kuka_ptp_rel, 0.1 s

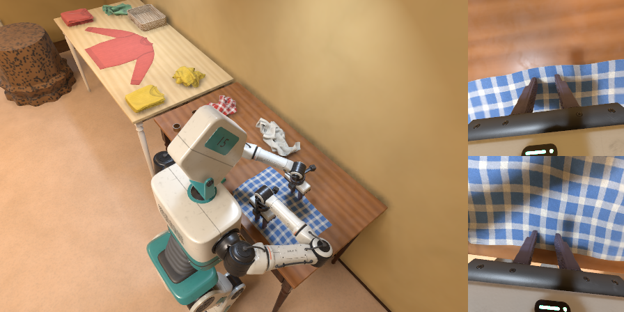R joints 71 29 -88 123 -111 94 94, 334 -72 794, 7 0 -100, -1 -100 0, 41. L joints 83 -8 -95 50 -105 76 60, 582 -64 796, 23 0 -97, -1 -100 -1, 41. Torso joints 305. Base. Camera -231 -515 2118, 41 49 -77, 79 -61 3

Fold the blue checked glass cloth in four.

R: PTP_REL {A1 0.05, A2 0.01, A3 0.05, A4 0.09, A5 0.02, A6 0.04, A7 0.06}
R: GRIP(30.8)
L: PTP_REL {A1 0.01, A2 0.24, A3 -0.01, A4 0.43, A5 -0.05, A6 -0.05, A7 0.21}
L: GRIP(31.3)
